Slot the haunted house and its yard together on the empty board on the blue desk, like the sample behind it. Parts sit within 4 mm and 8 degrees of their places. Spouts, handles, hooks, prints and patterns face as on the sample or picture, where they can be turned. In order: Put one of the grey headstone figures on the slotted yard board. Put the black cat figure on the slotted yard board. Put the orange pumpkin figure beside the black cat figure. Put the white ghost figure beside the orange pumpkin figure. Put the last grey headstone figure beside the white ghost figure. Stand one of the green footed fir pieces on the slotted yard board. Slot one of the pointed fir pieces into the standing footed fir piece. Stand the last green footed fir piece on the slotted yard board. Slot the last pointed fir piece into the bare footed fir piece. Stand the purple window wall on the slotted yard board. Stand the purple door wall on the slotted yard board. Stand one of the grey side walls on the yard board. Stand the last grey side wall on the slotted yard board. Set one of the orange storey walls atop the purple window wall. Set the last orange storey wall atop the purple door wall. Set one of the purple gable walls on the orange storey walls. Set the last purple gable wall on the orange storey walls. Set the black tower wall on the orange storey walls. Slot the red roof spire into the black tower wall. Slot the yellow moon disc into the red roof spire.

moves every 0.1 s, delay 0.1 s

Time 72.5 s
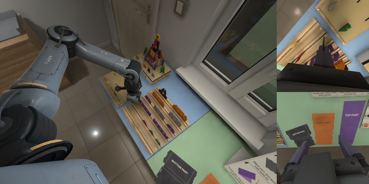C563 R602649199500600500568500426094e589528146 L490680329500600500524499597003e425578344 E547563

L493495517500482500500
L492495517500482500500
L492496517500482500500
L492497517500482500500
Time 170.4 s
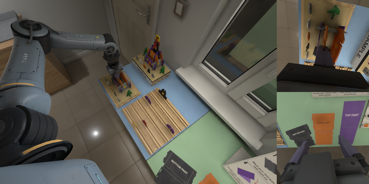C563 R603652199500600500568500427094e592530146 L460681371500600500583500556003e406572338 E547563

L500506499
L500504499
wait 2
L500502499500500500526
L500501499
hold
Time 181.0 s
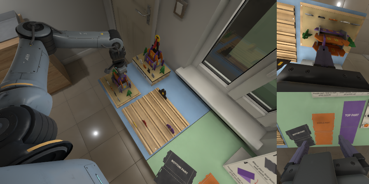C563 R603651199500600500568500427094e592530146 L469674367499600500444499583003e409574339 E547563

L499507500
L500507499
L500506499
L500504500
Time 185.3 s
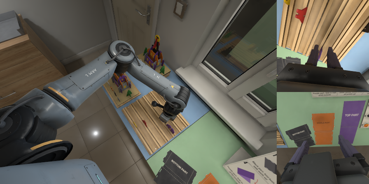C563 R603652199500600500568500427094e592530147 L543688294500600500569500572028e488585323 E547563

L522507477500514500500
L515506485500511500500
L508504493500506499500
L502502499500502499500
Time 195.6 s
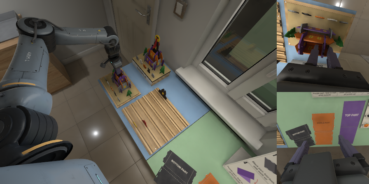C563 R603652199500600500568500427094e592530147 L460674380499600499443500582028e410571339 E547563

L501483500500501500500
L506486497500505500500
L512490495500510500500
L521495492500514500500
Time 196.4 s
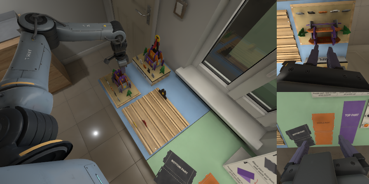C563 R603652199500600500568500427094e592530147 L475667375499600500472500596028e419568342 E547563

L536506486500518500500e531496504
L536506486500518500500
L536508487500518500500
L535509487500517500500
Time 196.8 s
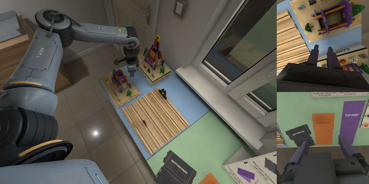C563 R603651199500600500568500427094e591530147 L493670368499600501503499600028e433568343 E547563

L536509486499517500500
L536509486499518499500
L536510486500518499500
L536510486501518500500
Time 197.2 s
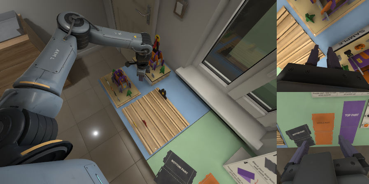C563 R603651199500600500568500427094e592530147 L507674363499600500527500596028e448570342 E547563

L536510487500518500500
L536510487500518500500e537504490
L536509486500518499500e536503489
L536507486500517499500e534503487
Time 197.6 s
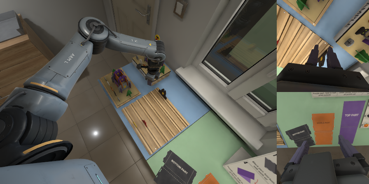C563 R603651199500600500568500427094e592530147 L524678357499600500553500585028e464572338 E547563

L535507487500517500500
L534506487500518500500
L531505488500518499500
L523503492500515499500
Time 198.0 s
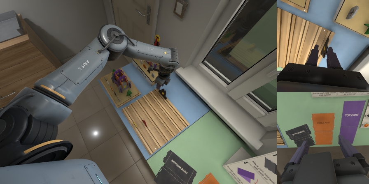C563 R603651199500600500568500427094e592530147 L541682350500600500576500565028e479575331 E547563

L515502495500511500500
L507501497501506500500
hold
L500500501500500500500
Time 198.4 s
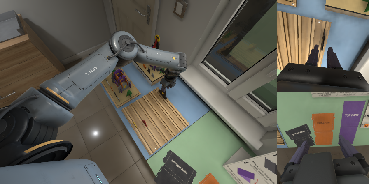C563 R603651199500600500568500427094e592530147 L545682348500600501583499556028e483575328 E547563

L500500501
hold
hold
L499505500
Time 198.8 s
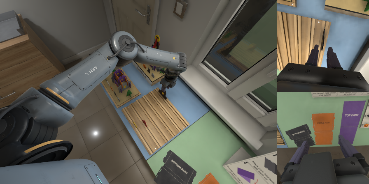C563 R603651199500600500568500427094e592530147 L545682349500600500583500556028e483575328 E547563

L499511499
L500515499
L501515500
L500513500
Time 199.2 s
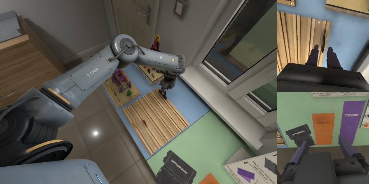C563 R603651199500600500568500427094e592530147 L545688348500600500583500556028e485580327 E547563

L499511500500500500472
L500508500
L500504500
L500501500
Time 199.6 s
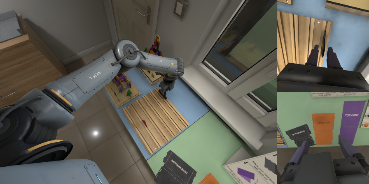C563 R603651199500600500568500427094e592530147 L545692348500600500583500556018e486582326 E547563

hold
hold
L500497500
L500493500
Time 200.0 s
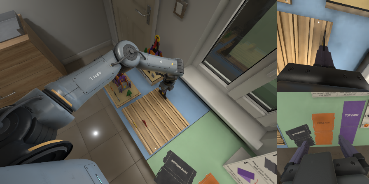C563 R603651199500600500568500427094e592530147 L545692348500600500583500556003e485582326 E547563

L500489500
L499486501
L493482502
L486480505
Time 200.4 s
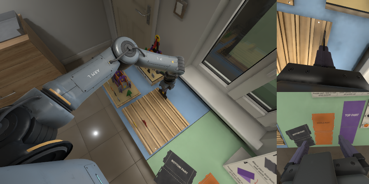C563 R603651199500600500568500427094e592530147 L544686349500600500583500556003e482577329 E547563

L475479509e475479518
L466478511e466476520
L461476512e460476520
L458476513
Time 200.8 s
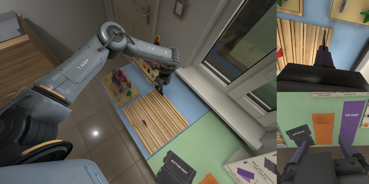C563 R603652199500600500568500427094e592530146 L532677353500600501583499556003e468568337 E547563

L458475513
L458475513
L458475514
L458476514e454493506
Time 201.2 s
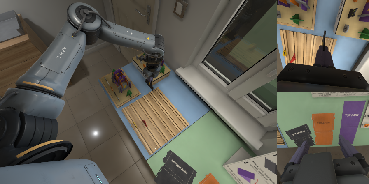C563 R603651199500600500568500427094e591530146 L513665358500600501583499556003e447559342 E547563

L458478513e456494503
L458479513e458493500
L458480514e459494498
L458482514e461495496
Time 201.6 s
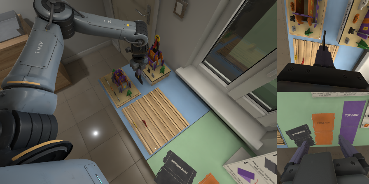C563 R603651199500600500568500427094e592530146 L494655364500600500583499556003e427557342 E547563

L458485513
L459488513
L461492513
L464496512
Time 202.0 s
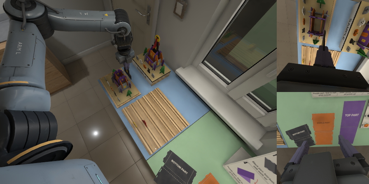C563 R603652199500600500568500427094e592530146 L476649370500600500583500556003e411558339 E547563

L472500509
L482501506
L492501503
L498501501
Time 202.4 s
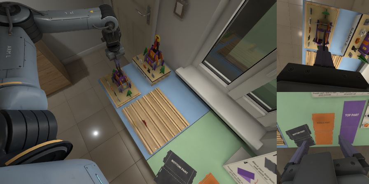C563 R603652199500600500568500427094e592530147 L465648374500600500583500556003e405559337 E547563

hold
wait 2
L500501500
L500503500
L500505500
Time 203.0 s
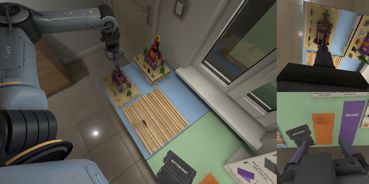C563 R603652199500600500568500427094e592530147 L465649374500600500583500556003e405560337 E547563

L500506500
L500505500
L500505500
L501505500
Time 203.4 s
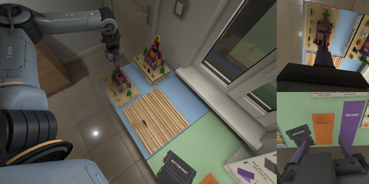C563 R603652199500600500568500427094e592530147 L465651374500600500583500556003e405560337 E547563

L500506500
L500506500
L500506500
L500506500
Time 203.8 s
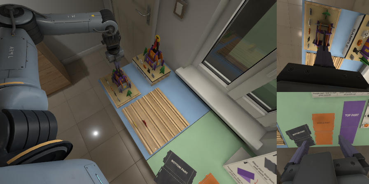C563 R603652199500600500568500427094e592530147 L465654374500600500583500556003e406561338 E547563

L499507500
L499507500
L499507500
L499507500
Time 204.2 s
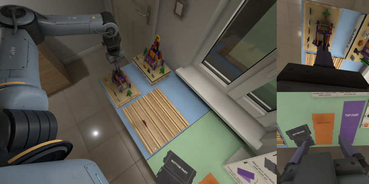C563 R603652199500600500568500427094e592530147 L465656374500600500583500556003e406562338 E547563

L500507500
L500508499
L500507499
L500507499
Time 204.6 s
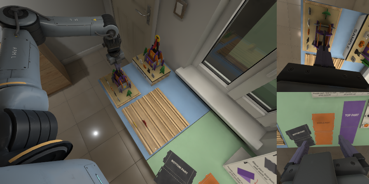C563 R603652199500600500568500427094e592530147 L465659374500600500583500556003e407562338 E547563

L500507499
L500506499
L500506499
L500505499
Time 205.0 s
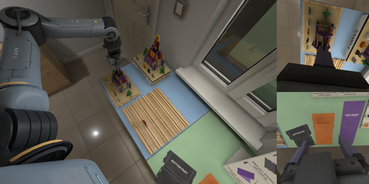C563 R603652199500600500568500427094e592530147 L465661374500600500583500556003e407563338 E547563

hold
hold
L500502499500500500525
hold
L500501500
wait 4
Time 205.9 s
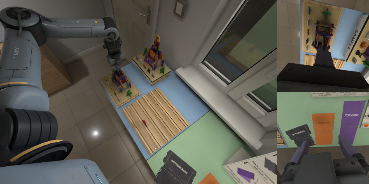C563 R603652199500600500568500427094e592530147 L465661374500600500583500556003e407563338 E547563

hold
hold
hold
hold
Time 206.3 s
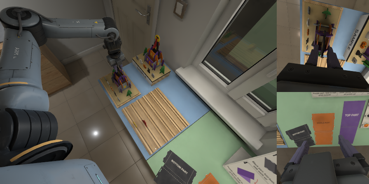C563 R603652199500600500568500427094e592530147 L465661374500600500583500556028e407563338 E547563

L500493500
L500486500
L500481500
L500481498
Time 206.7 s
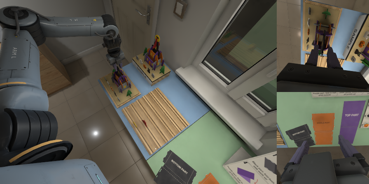C563 R603652199500600500568500427094e592530147 L465656374500600501583500556028e406562338 E547563

L503487493
L508493486
L514499475
L519504467
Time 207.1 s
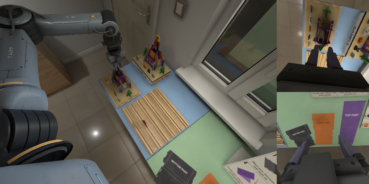C563 R603652199500600500568500427094e592530147 L468652367500600501583500556028e405561337 E547563

L521510461
L523513459
L523517458
L523519458e525501506
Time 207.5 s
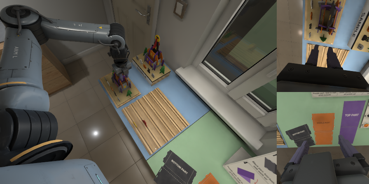C563 R603652199500600500568500427094e592530147 L478658349500600501583500556028e411562340 E547563

L524521458
L523522459
L523524458
L524525458
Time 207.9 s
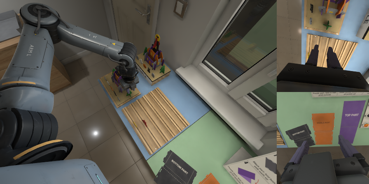C563 R602649199500600500568500426094e589528146 L489666332500600501583500555028e426562344 E547563

L523525458e542510503
L523524458
L524523459
L523523458
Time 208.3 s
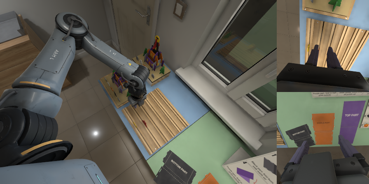C563 R603653199500600500568500427094e592531147 L500680312500600501583500556028e446572343 E547563

L521520460
L519519464e541516488
L515516473
L510512483
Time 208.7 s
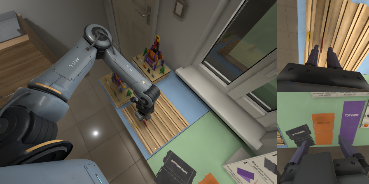C563 R604652199500600500568500427094e592530147 L508688296500600501583500556028e463579338 E547563

L505508492
L501504498
hold
hold
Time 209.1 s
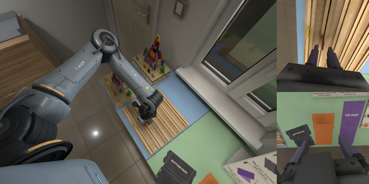C563 R603652199500600500568500427094e592530147 L510690294500600500583500556028e465580337 E547563

hold
L500505500
L500511500
L500514500
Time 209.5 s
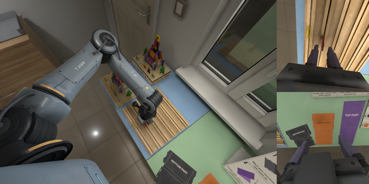C563 R603652199500600500568500427094e592530147 L510692294500600500583500556028e465582337 E547563

L500513500
L500512500
L501510500500500500472
L500507500
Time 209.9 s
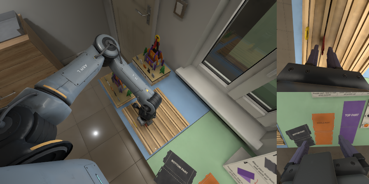C563 R603652199500600500568500427094e592530147 L510697294500600500583500556028e466586336 E547563

L500503500
L500501500
hold
hold
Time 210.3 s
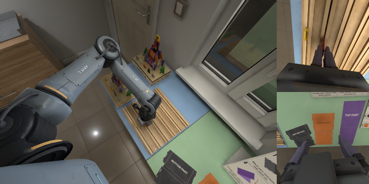C563 R603652199500600500568500427094e592530147 L510698294500600500583500556004e466586336 E547563

hold
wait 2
L500497500
L500493500
L500489501
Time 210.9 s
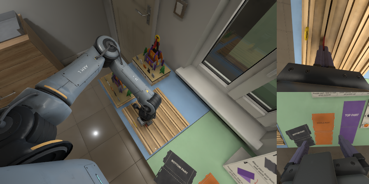C563 R603652199500600500568500427094e592530147 L510697294500600500583500556003e466585336 E547563

L500487502500499500500
L497484505500495500500
L494481510500491500500e488485507
L490479518500488500500
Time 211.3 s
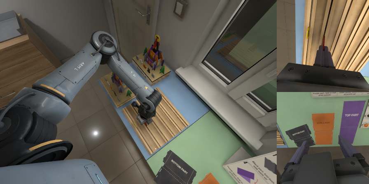C563 R603652199500600500568500427094e592530146 L508690296500600500578500562003e462580338 E547563

L486478525500485500500
L483477529500484501500
L483476530500484501500
L484475531500483500500
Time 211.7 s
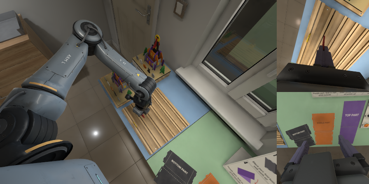C563 R603651199500600500568500427094e592530146 L501679309500600500561500579003e448573342 E547563

L483475531500483500500e464483505
L482474531500484500500e466483501
L483474530500484500500
L483474530500483501500
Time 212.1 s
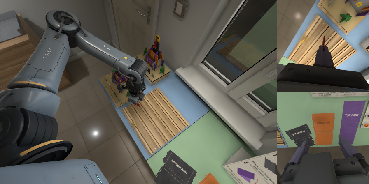C563 R603652199500600500568500427094e592530146 L494668322500600500539500592003e431567343 E547563

L483474531500483501500
L483475532500484500500
L483475531500484500500
L483475531500484501500e476491495
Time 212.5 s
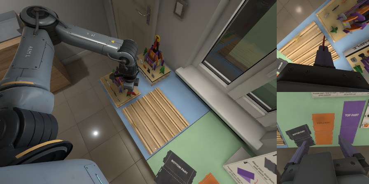C563 R603652199500600500568500427094e592530146 L486656336500600500514500599003e417563341 E547563

L483477531500484501500e482485494
L483478531500484500500e482490494
L483479531500483500500e483497495
L482482531500483501500e486494495
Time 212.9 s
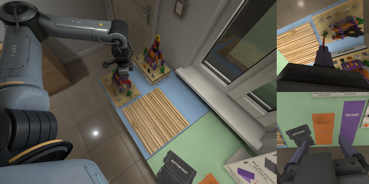C563 R603651199500600500568500427094e592530147 L478646350500600499488501599003e409559339 E547563

L483484531501484501500e489491495
L483486531501484500500e491495496
L483489530500484500500
L484494529500484500500
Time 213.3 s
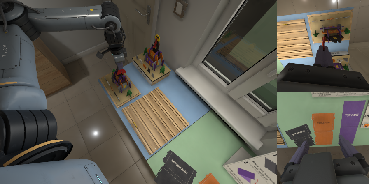C563 R603651199500600500568500427094e592530147 L470639364500600499464501593003e405557337 E547563

L486498527501484501500
L489500520501486501500
L493501513500489500500
L496501507500494500500
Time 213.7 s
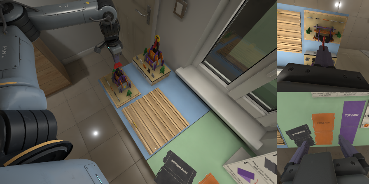C563 R603652199500600500568500427094e592530147 L465639373499600499444500583003e404558337 E547563

hold
hold
hold
L500501500
L501504500
